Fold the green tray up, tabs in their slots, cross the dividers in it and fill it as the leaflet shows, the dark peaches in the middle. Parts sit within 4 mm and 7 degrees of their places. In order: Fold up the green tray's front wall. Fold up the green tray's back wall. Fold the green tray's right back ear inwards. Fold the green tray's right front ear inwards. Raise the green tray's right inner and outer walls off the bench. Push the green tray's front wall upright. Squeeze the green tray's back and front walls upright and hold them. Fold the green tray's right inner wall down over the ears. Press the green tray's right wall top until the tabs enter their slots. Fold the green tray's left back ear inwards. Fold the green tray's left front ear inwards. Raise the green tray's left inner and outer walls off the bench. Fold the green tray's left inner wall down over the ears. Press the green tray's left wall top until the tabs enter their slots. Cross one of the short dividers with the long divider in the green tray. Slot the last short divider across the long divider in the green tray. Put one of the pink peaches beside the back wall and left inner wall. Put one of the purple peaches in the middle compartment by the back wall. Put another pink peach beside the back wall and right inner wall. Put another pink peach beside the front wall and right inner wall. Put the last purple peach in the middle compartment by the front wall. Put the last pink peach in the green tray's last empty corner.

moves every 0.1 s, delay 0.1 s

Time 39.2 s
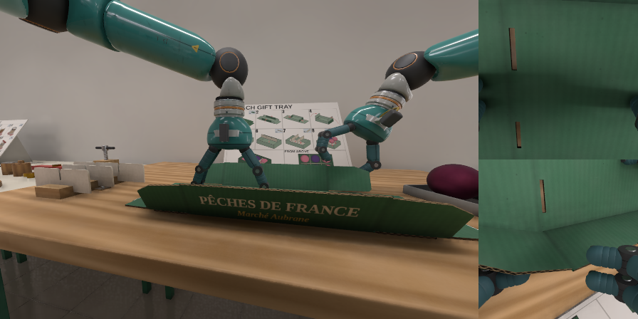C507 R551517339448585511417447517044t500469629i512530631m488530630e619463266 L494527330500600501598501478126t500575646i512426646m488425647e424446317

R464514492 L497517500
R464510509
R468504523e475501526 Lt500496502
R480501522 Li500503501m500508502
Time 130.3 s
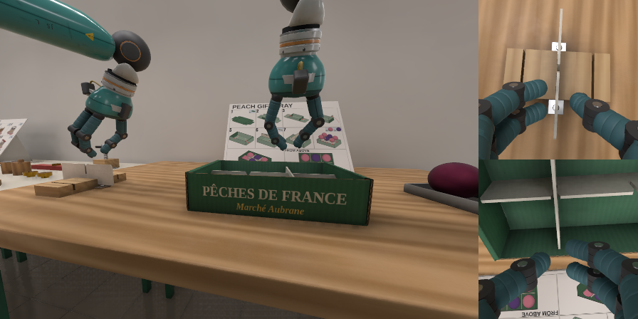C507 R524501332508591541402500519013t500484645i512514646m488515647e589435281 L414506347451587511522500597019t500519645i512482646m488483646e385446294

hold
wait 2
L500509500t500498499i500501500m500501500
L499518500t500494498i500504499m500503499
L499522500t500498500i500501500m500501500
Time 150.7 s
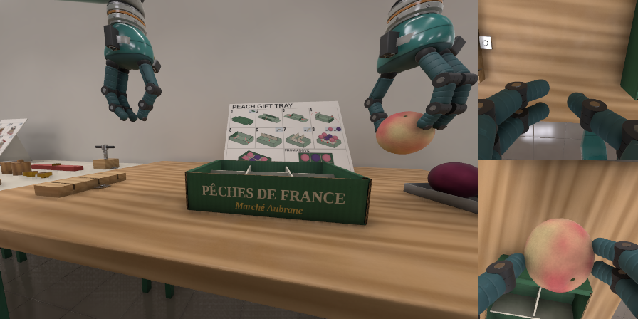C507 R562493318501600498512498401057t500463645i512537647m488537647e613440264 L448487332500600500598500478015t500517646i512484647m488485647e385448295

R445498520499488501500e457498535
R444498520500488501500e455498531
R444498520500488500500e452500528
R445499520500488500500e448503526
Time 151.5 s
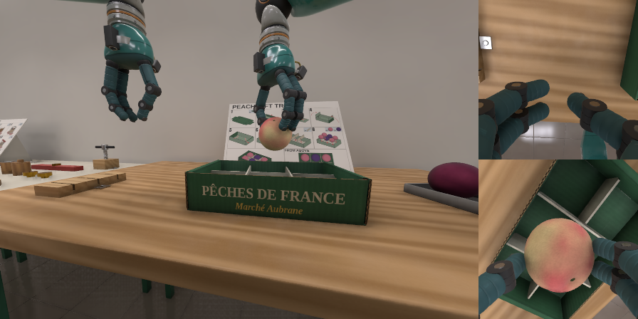C507 R513493336503600496547495412056t500463645i512537647m488537647e570441290 L448487332500600500598500478015t500517646i512484647m488485647e385448295

R450511519500492500500e435515504
R470507511
R490502503501499500500
hold
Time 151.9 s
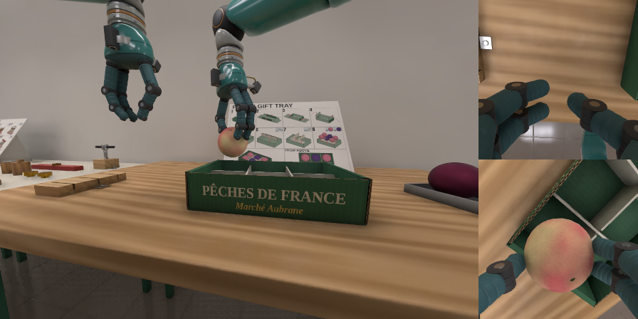C507 R493497343504600495556494417056t500463645i512537647m488537647e545446293 L448487332500600500598500478015t500517646i512484647m488485647e385448295

hold
hold
hold
R501500501
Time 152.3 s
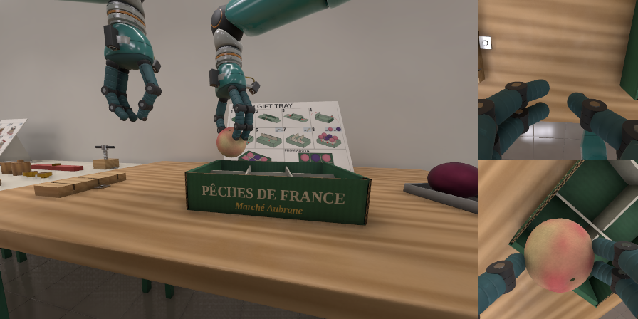C507 R493497343503600496556495418056t500463645i512537647m488537647e545446293 L448487332500600500598500478015t500517646i512484647m488485647e385448295

hold
hold
hold
R500503498500499500500
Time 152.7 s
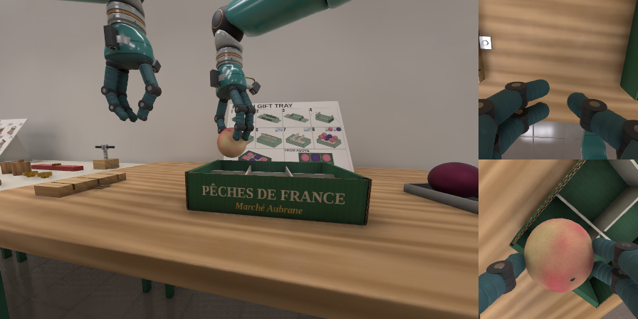C507 R493498343503600496556495417056t500463645i512537647m488537647e545447293 L447487332500600500598500478015t500517646i512484647m488485647e385448295

R500506496
R500507495500499500500
R500508496
R500514498500499500500
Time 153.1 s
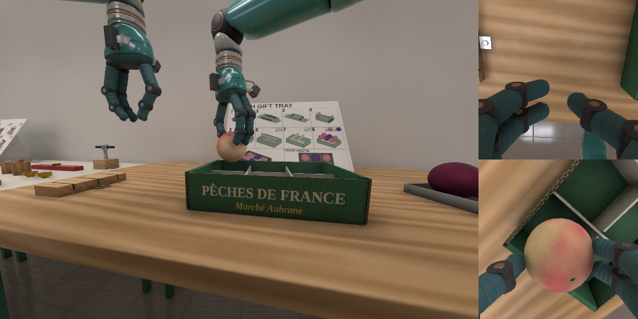C507 R493500341503600496557495418056t500463645i512537647m488537647e547447293 L447487332500600500598500478015t500517646i512484647m488485647e385448295

R500520500
R500522501
R500521501
R500517500e501507502
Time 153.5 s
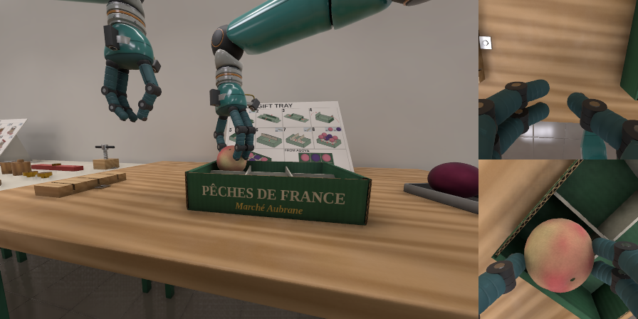C507 R493509341503600496558495419056t500463645i512537647m488537647e548451294 L447487332500600500598500478015t500517646i512484647m488485647e385448295

R500512500t500507499i500494499m500494499e500503501
R500506500t500502500i500498500m500498500
Rt500499500i500501500m500501500
Rt500498500i500502500m500502500
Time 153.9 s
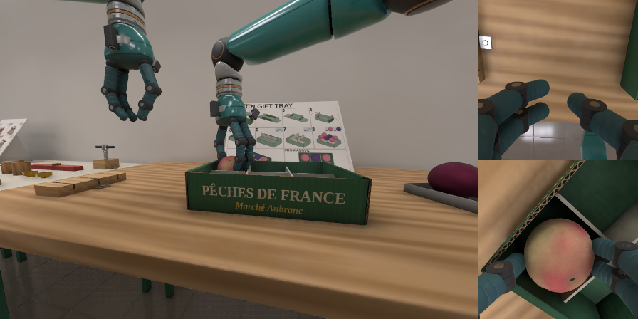C507 R493514341503600496558495419057t500462646i512537647m488537647e549454295 L447487332500600500598500478015t500517646i512484647m488485647e385448295

Ri500502500
Rt500498500
Rt500498500i500501500
hold
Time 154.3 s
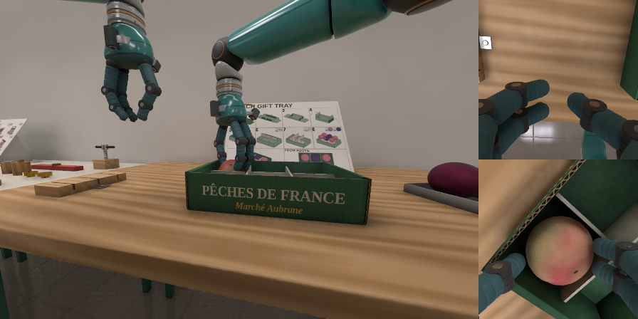C507 R493513342503600496558495419060t500461645i512538647m488538647e549454295 L448487332500600500598500478015t500517646i512484647m488485647e385448295

Rt500498500
Rt500498500
hold
R500499500t500498500i500501500
R500494499t500497500
R501486499t500494500i500505500m500504500
R506474498500502500500t500488500i500510500m500510500
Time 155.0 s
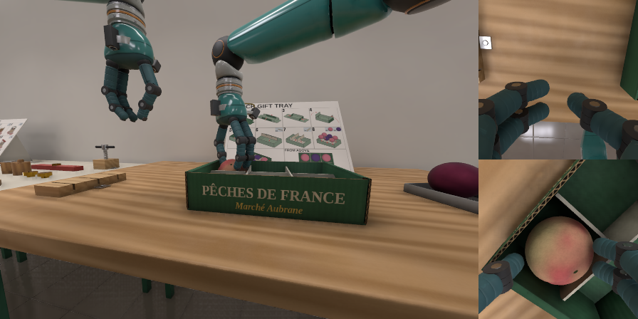C507 R493512341503600496558495419061t500460645i512538647m488538647e549453295 L448487332500600500598500478015t500517646i512484647m488485647e385448295

R514466496500507500500t500490500i500509500m500509500
R529474495500516500500t500495500e530480495
R543487494501524500500
R550494494501528499500t500501500
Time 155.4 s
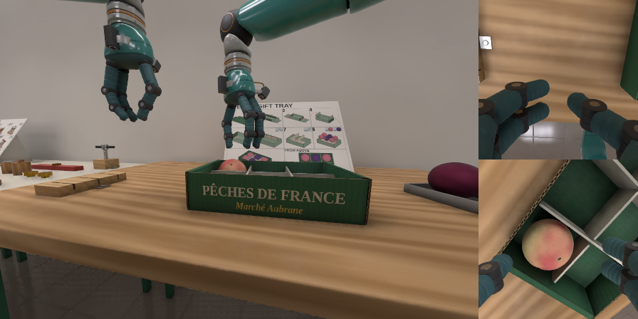C507 R500501340503600496548495412080t500450645i512547647m488547647e556446293 L447487332500600500598500478015t500517646i512484647m488485647e385448295

R551496493500529499500e549492489
R551496493500529500500e546490486
R551496493500528500500
R551497493500528499500
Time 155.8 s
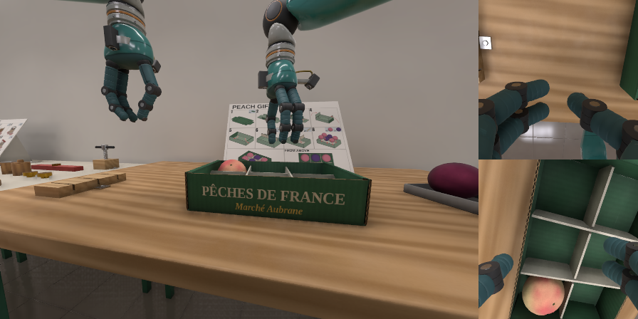C507 R522498337501600497506497400080t500451645i512548647m488548647e578442288 L448487332500600500598500478015t500517646i512484647m488485647e385448295

R551497493500529499500
R551496493500529499500e536494477
R552496493501528499500e533493476
R551497493501528499500e532497475
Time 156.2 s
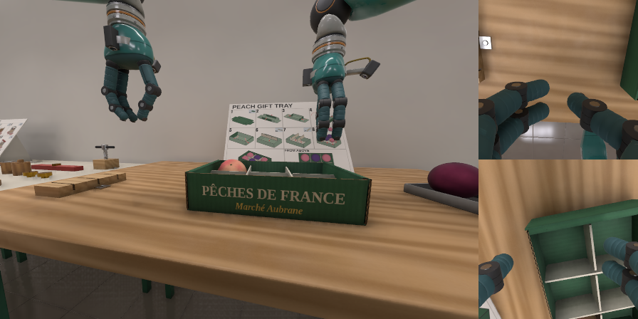C507 R545497334500600497463498407080t500451645i512548647m488548647e596440279 L447487332500600500598500478015t500517646i512484647m488485647e385448295

R552499493500528500500e530499475
R554502493500527500500
R555504493501525499500
R557507493500523499500
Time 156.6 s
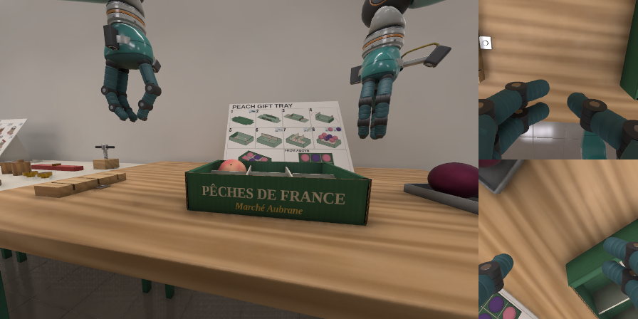C507 R569496331499600499428499431080t500451645i512548647m488548647e610439268 L448487332500600500598500478015t500517646i512484647m488485647e385448295

R559509493500521500500e522506475
R559512492500520500500e520506475
R556512492500518499500e517507478
R534508495500511499500
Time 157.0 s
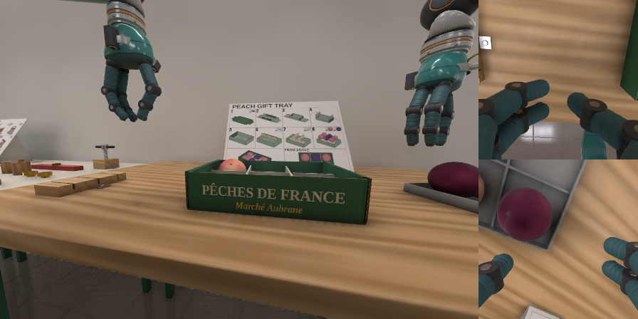C507 R598501327499600499407499462080t500451645i512548647m488548647e622443254 L448487332500600500598500478015t500517646i512484647m488485647e385448295

R511503499
hold
hold
hold
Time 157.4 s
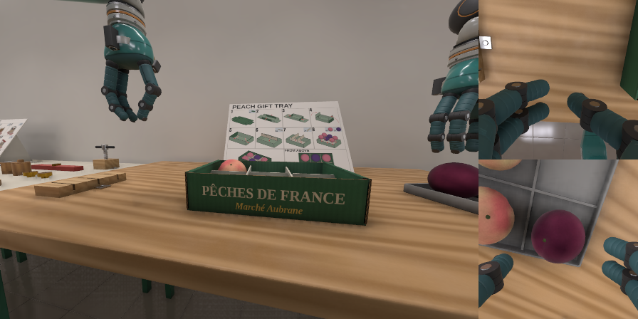C507 R604502327500600500405500468080t500451645i512548647m488548647e622444253 L447487332500600500598500478015t500517646i512484647m488485647e385448295

R500500500
R500507500
R501520500
R501528499t500501500i500499500m500499500
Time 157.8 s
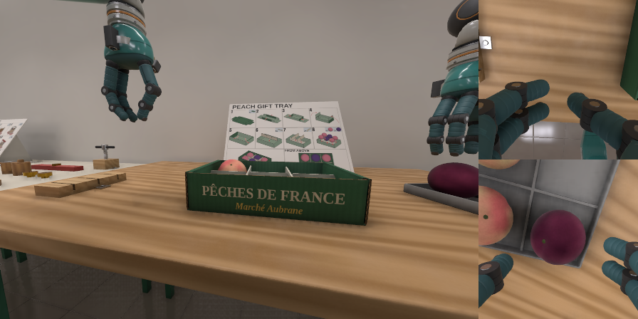C507 R604505327500600500405500468080t500451645i512548647m488548647e622444253 L448487332500600500598500478015t500517646i512484647m488485647e385448295

R501528499t500505500i500496500m500496500
R500520500t500503500i500497500m500497500
R500509500i500498500m500498500
Rt500506500i500496500m500496500
